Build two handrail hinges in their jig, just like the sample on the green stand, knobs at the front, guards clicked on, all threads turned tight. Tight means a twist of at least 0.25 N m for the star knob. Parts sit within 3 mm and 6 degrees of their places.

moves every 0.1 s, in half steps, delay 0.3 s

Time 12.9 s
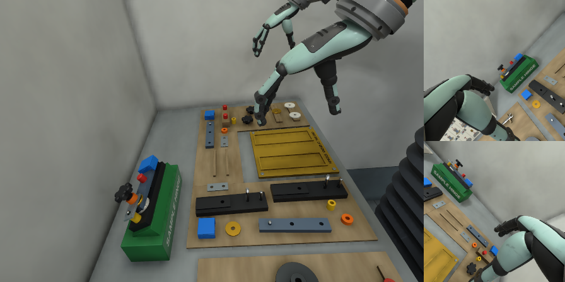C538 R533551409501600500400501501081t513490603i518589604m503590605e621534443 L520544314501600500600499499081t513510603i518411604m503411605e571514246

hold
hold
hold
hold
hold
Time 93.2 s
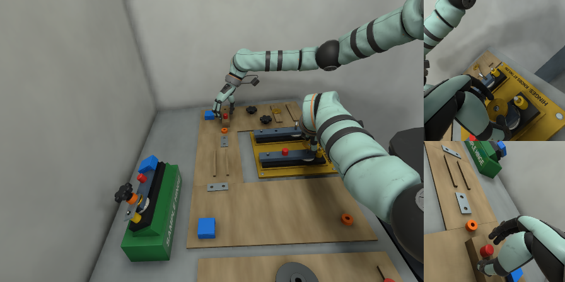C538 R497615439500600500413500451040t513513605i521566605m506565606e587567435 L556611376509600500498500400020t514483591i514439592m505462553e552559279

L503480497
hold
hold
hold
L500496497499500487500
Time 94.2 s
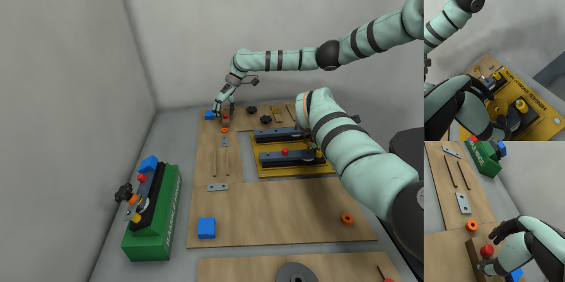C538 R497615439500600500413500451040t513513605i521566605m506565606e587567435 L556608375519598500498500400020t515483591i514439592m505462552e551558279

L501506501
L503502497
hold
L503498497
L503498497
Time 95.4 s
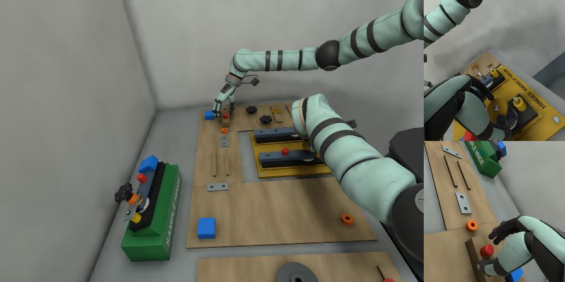C538 R497615439500600500413500451040t513513605i521566605m506565606e587567435 L556612376520598499498500400020t515483591i514439592m505462552e553560280

L501508499
hold
hold
hold
Rt500506500i499494500m500494500 Lt500497499i501503499
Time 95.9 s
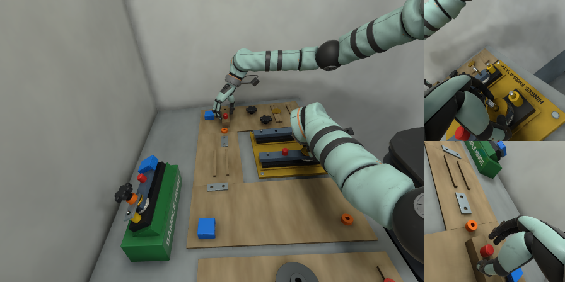C538 R497615439500600500413500451040t513513605i521566605m506565606e587567435 L556616376520598499498500400020t515483591i514439591m505462552e554563281

L503498497t500499500i500501500
Ri500494500m500494500 Lt500501500i500499500
Rt500505500i500494500m500494500 Lt500502500i500498500
Rt499505500i500494500m500494500 Lt500503500i500497500
Rt499505500i500494500m500494500 Lt498506500i499493500m500501504
Rt500505500i500494500m500493500 Lm500500505
Rt500505500i500494500m500493500 Lm500500506
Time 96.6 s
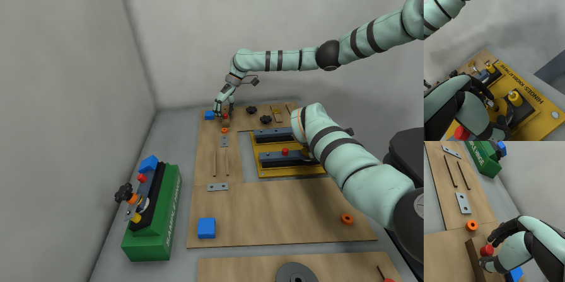C538 R497615439500600500413500451027t513519605i520558606m506558606e587567435 L556617376520598499498500400021t514484591i514438591m505462552e555563281

Rt500506500i500494500m500493500 Lm500500505
Rt500502499i500498499m499497498 Lm500500504
Rt501506498i499497499m499496498 L501496499m500501503
Rt501511497i499496498m499495497
Rt501513496i499495498m500494497
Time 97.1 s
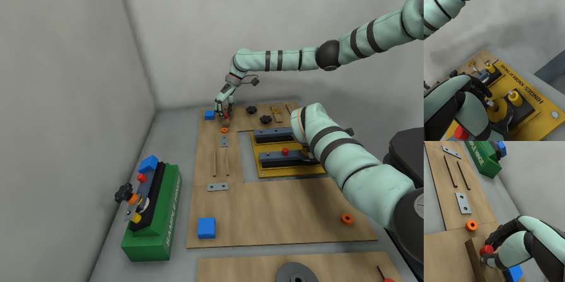C538 R497615439500600500413500451013t513525605i520550606m506550607e587567435 L556617375520598499498500400030t513490591i513432591m505463559e555563281

Ri499494498 Lm500500501
R503484497 L503492497
R504462496 L503482497
R519446485 L502466493
R544442465e546500525 L503450486500500503500
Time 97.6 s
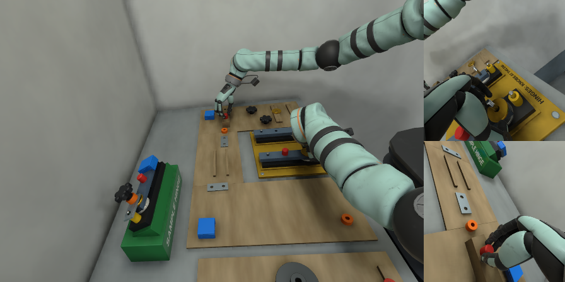C538 R497615439500600500413500451011t513526605i520550605m506549606e587567435 L556616376520598499498500400030t513490591i513432591m505464562e555563281

R572454445 L506448466500500506500
R595472428 L510464438500500508500
R608484416 L510474410501500513500
R612488412 L512476383501500516500
R606490417499498499500e582502510 L514476376498502516500
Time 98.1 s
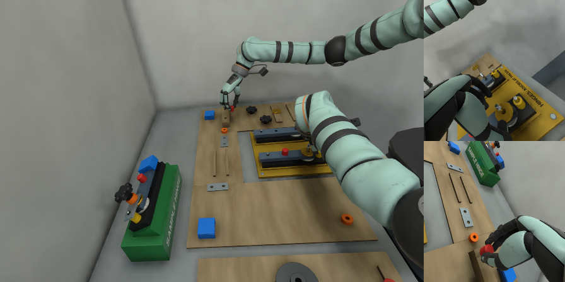C538 R505604432499600501413500451011t513527604i520550606m506550606e597566441 L556607372518598499498500400030t513490591i513432591m505464562e551558276

R595492425e569504503 L513478384500502514500
R573504443e552508497 L509486411500500511500
R544520465 L507500444498500507500
R523524483 L505506470
hold
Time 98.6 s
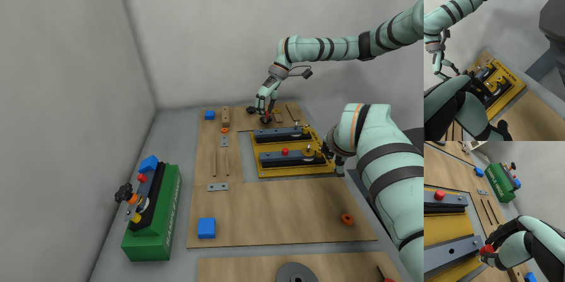C538 R533601410499600501413500451011t513527604i520550606m506550606e622567445 L558601343504600501498501400030t513490591i513431591m505464562e549555247

R503500497
L500498497
hold
hold
R501498501494500497500
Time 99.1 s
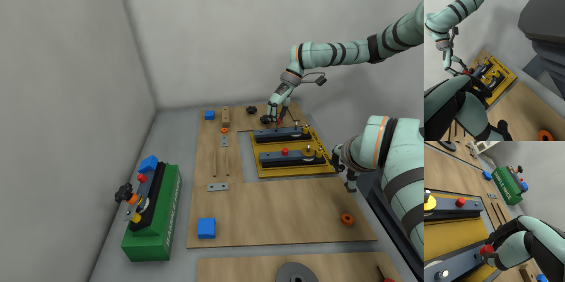C538 R539605406500600501413500451011t513527604i520550606m506550606e627569443 L558602336501600500498500400030t513490591i513431591m505464562e551554239

R500500503492500497500
R500500503494500497500
R500502500
R499504499
R497504497
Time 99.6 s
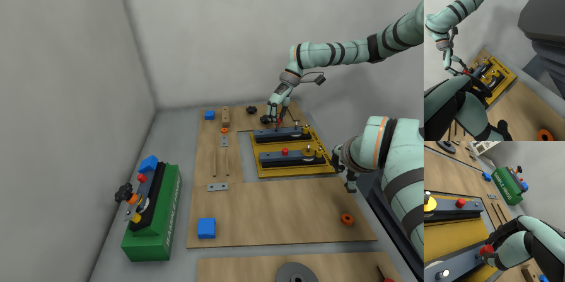C538 R539605406501600497413500451011t513527604i520550606m506550606e627569444 L558602335501600500498500400030t513490591i513431591m505464562e551554239

R500504497
R504504499
hold
hold
hold
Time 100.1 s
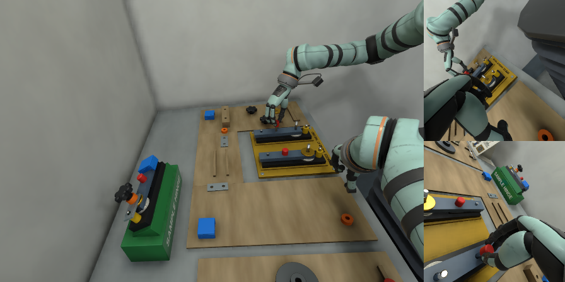C538 R539607406502600496413500451011t513527604i520550606m506550606e626570443 L558602335501600500498500400030t513490591i513431591m505464562e551554239

R501510499
R500524497
R501520496
R503508497
hold
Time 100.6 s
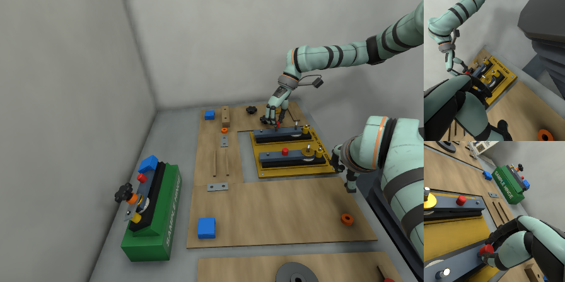C538 R539609406502600496413500451011t513527604i520550606m506550606e627570443 L558602335501600500498500400030t513490591i513431591m505464562e551554239

R501498499
hold
hold
Rt500508498i499495498m500496499
Rt500503499i500498499m500499499
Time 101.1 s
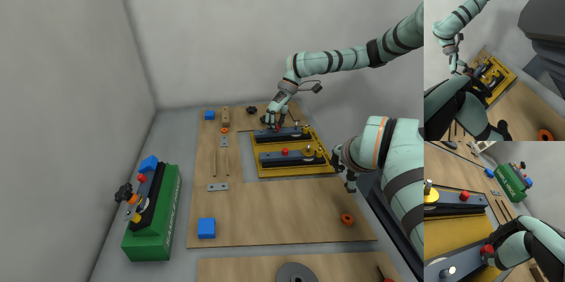C538 R539612406502600496413500451011t513527604i520550606m506550606e627572441 L558602335501600500498500400030t513490591i513431591m505464562e551554239

Rt500499500i500501500m500501500
Rt500499500i500502500m500501500
Rt500498500i500502500m500502500
Rt500498500i500503500m500503500
Rt500495500i500506500m500507500
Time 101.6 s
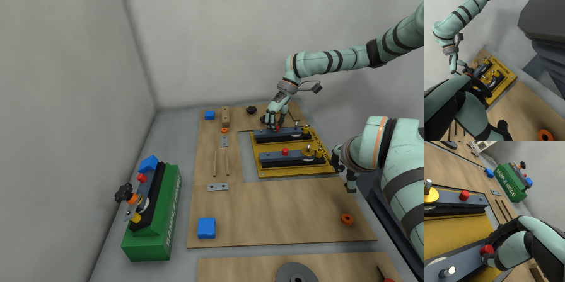C538 R539612406502600496413500451013t512525605i521551605m506550606e627572441 L558602335501600500498500400030t513490591i513431591m505464562e551554239

Rt500490500i500511500m500511500
Rt500489500i499512500m500512500
Rt500493500
hold
Ri500501500
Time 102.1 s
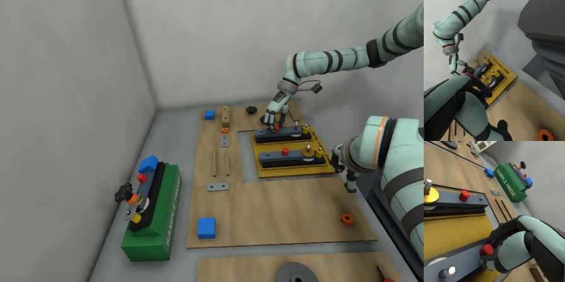C538 R539612406502600496413500451026t512520605i521558605m506558606e627572441 L558602335501600500498500400030t513490591i513431591m505464562e551554239

hold
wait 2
R503486497
R503474500
R505468511501502501500e503488509
R508468528501506501500
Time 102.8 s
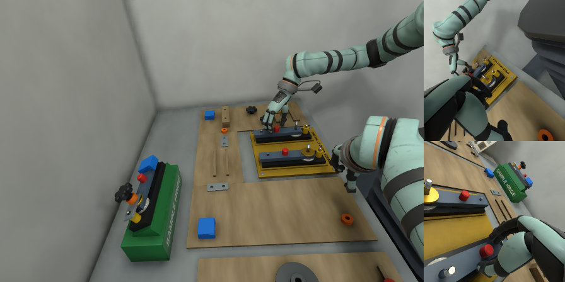C538 R539612406502600496413500451041t512513605i520566605m506566606e627572441 L558602335501600500498500400030t513490591i513431591m505464562e551554239

R514486558501510501500
R522506587503516500500
R529516611504520501500e551490498
R530518621504522501500e548496492
R529518617504522501500e535496494
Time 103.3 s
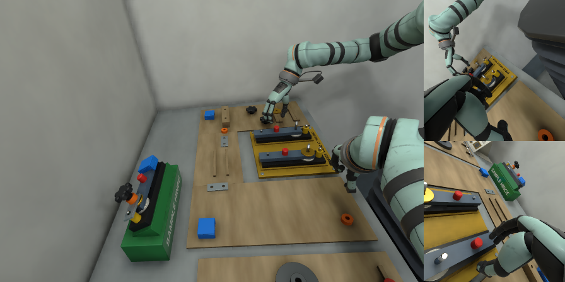C538 R540607413501600497411500454041t512513605i520566605m506566606e630568444 L558602335501600500498500400030t513490591i513431591m505464562e551554239

R524516599504518501500e524498496
R517518567503512500500
R511520537503508500500
R507512516
hold
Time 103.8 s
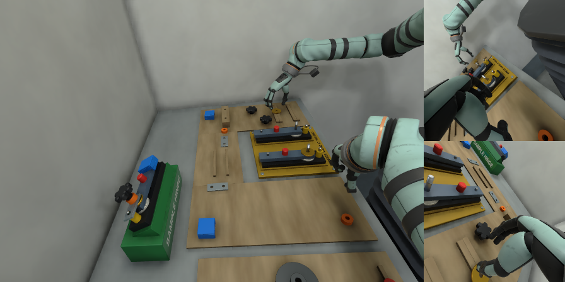C538 R548612444500600499404499472041t512513605i520566605m506566606e641566443 L558602335501600500498500400030t513490591i513431591m505464562e551554239

hold
hold
R500506497t500495500i500504500m499504500
R499516499
R500522500
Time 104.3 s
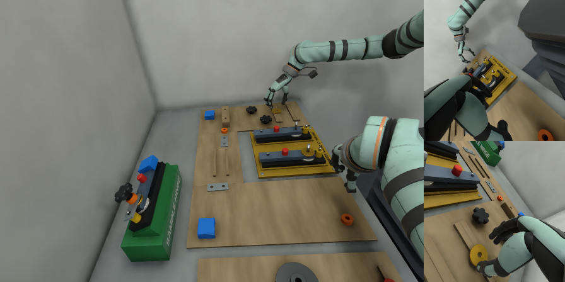C538 R549615449500600500403500475041t512513605i520566605m506566606e642567442 L558602335501600500498500400030t513490591i513431591m505464562e551554239

R501522499
R503518497i500501500
R503512497
R501504499
hold
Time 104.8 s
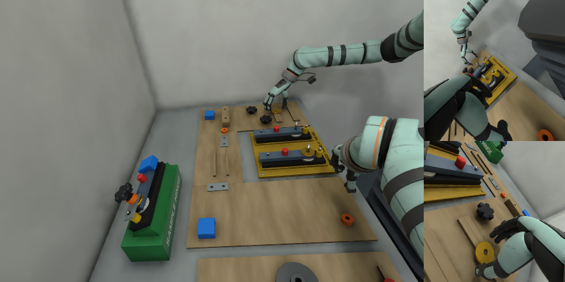C538 R549621449500600500403500475050t512508605i520570605m505570606e641569441 L558602335501600500498500400030t513490591i513431591m505464562e551554239

hold
Rt501503500i500498500m500497500
Rt501505500i500495500m500494500
hold
Rt500505500i500495500m500494500
Rt500504500i500495500m500494500
Rt500504500i500495500m500494500
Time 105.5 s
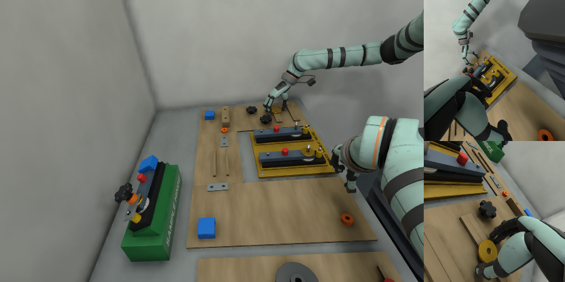C538 R549622449500600500403500475046t513510605i520569606m505567606e641570440 L558602335501600500498500400030t513490591i513431591m505464562e551554239

Rt500504500i500494500m500494500
Rt500499500i500494500m500499499
Rt500501500i500499500m500498499
Rt500506499i500498499m500496498
R503494497t500510499i500497499
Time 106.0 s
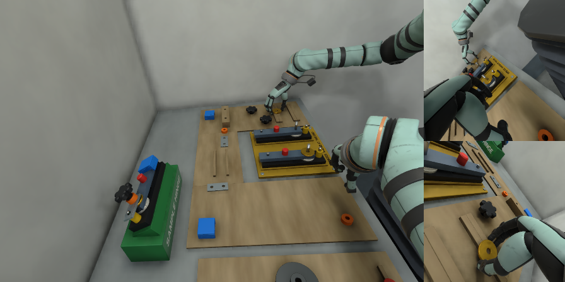C538 R549622449500600500403500475034t513514605i520561606m505560606e641570440 L558602335501600500498500400030t513490591i513431591m505464562e551554239

R503480492501496499500t500509499
R505466482501490499500m500495499
R506464463500476500500i499496499
R510464441499460501500t500506499i499497499m500496499
R514458417500444500500t500507499m500495499e493482513
